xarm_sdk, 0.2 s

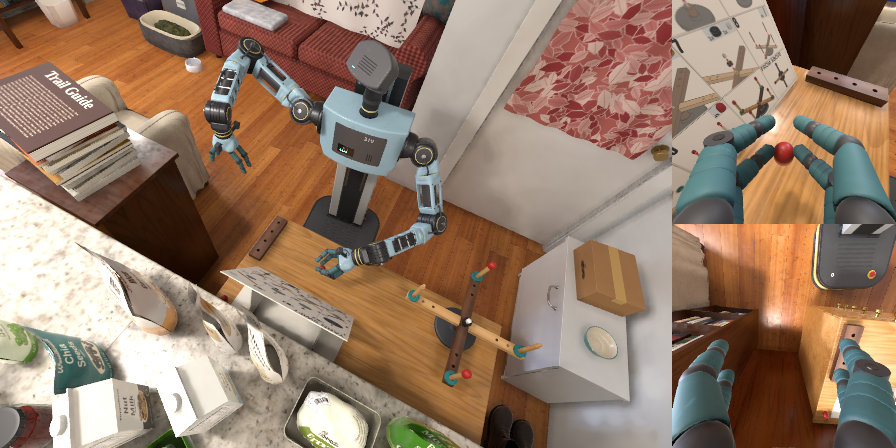R 322 -427 931, 0 0 -100, 0 100 0, 112, tips 19 -66 131, 19 66 131, -19 66 131, -19 -66 131. L 522 34 793, 32 -77 -56, -92 -39 0, 18, tips 19 17 131, 19 -17 131, -19 -18 131, -19 18 132. Base. Camera 984 130 1831, -53 -9 -84, -35 93 12
right.set_servo_cartesian([322.5, -427.0, 930.9, 179.9, -0.1, 180.0])
right.set_gripper_position(850)
right.move_thumb(18.6, -65.9, 131.2)
right.move_index(18.6, 65.7, 131.2)
right.move_middle(-18.6, 65.7, 131.2)
right.move_ring(-18.6, -65.7, 131.2)
left.set_servo_cartesian([522.3, 33.8, 792.9, 179.5, -56.2, -66.9])
left.set_gripper_position(134)
left.move_thumb(18.7, 17.2, 130.8)
left.move_index(18.6, -16.7, 131.1)
left.move_middle(-18.6, -18.2, 131.4)
left.move_ring(-18.6, 18.4, 131.6)
base.move(0.0, 0.0, 0.0)

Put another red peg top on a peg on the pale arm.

right.set_servo_cartesian([322.4, -427.0, 931.0, 180.0, -0.1, 180.0])
left.set_servo_cartesian([537.4, 88.9, 822.6, 179.4, -56.1, -60.0])
left.set_gripper_position(135)
left.move_thumb(18.7, 17.3, 131.2)
left.move_index(18.6, -16.6, 131.7)
left.move_middle(-18.6, -14.0, 130.1)
left.move_ring(-18.6, 12.9, 130.1)
